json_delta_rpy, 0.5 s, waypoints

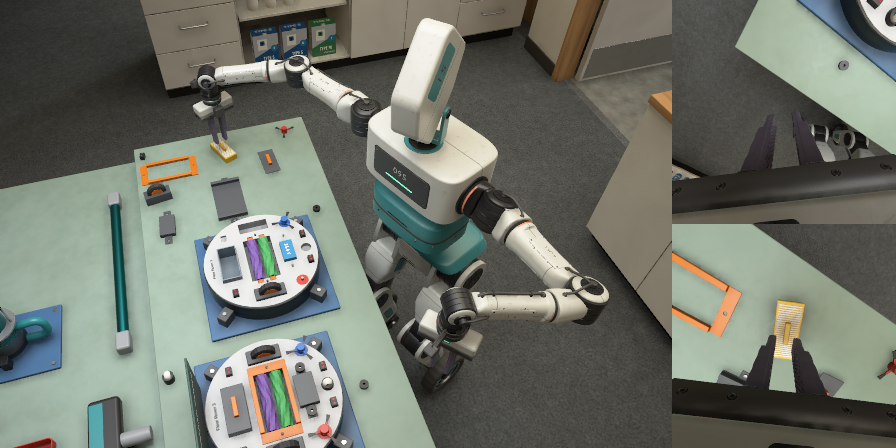R 285 -751 81, 0 0 -100, -100 1 0, 25. L 382 399 208, 0 0 -100, 32 -95 0, 25. Base. Camera 948 705 1440, -41 -50 -77, -77 64 -1

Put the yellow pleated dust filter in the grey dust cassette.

{"right": {"position": {"x": -2.2, "y": -6.0, "z": -12.3}, "rotation": {"roll": -0.5, "pitch": 0.1, "yaw": 0.2}}, "left": {"position": {"x": 0.0, "y": 0.1, "z": 0.0}, "rotation": {"roll": 0.0, "pitch": -0.1, "yaw": 0.0}}, "base": {"forward": 0.1, "left": -0.1, "turn_left": 0.0}}
